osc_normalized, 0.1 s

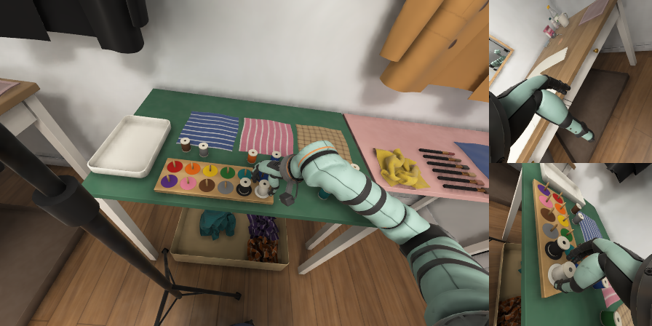R 492 -223 48, 0 0 -100, 93 38 0, 45, tips 12 11 105, 18 68 106, 3 68 106. L 432 529 167, 0 -1 -100, -71 -70 0, 81, tips 13 10 103, 18 -89 104, 3 -89 105. Base. Head -20 32. Camera 240 -30 487, 59 -29 -75, -32 -94 11

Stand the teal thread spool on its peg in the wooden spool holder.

[0.000, 0.000, 0.000, 0.000, 0.000, 0.000, -0.18, 0.000, 0.000, 0.000, 0.000, 0.000, 0.000, 0.000, 0.000, 0.000, 0.000, 0.000, 0.000, 0.000, 0.000, 0.000, -1.00, 0.000, 0.000, 0.000, 0.000, 0.000, 0.000, 0.000, 0.000, 0.000, 0.000, 0.000, 0.000, 0.000, 0.000]
